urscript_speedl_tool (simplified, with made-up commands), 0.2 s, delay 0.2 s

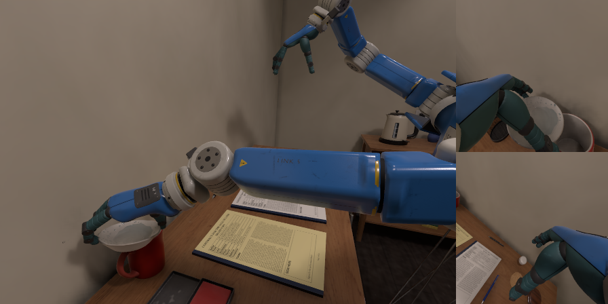R 218 -31 819, 0 100 0, -93 0 36, 96, tips 15 -12 123, 21 106 124, 4 106 125. L -195 265 366, -45 84 31, 83 26 49, 96, tips 18 24 117, 21 -101 125, 3 -92 125. Base. Camera 406, 0 30 95, 100 0 0

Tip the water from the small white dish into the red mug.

right: speedl(in_tool([0.000, 0.000, 0.000, 0.00, 0.00, 0.00]), a=5)
right: rq_move(0)
right: set_thumb([0.000, 0.000, 0.000])
right: set_index([0.000, 0.000, 0.000])
right: set_middle([0.000, 0.000, 0.000])
left: speedl(in_tool([0.002, 0.001, -0.001, 0.05, -0.06, 0.04]), a=5)
left: rq_move(15)
left: set_thumb([0.000, 0.000, 0.000])
left: set_index([0.000, 0.000, 0.000])
left: set_middle([0.000, 0.000, 0.000])
set_base([0.000, 0.000, 0.00])
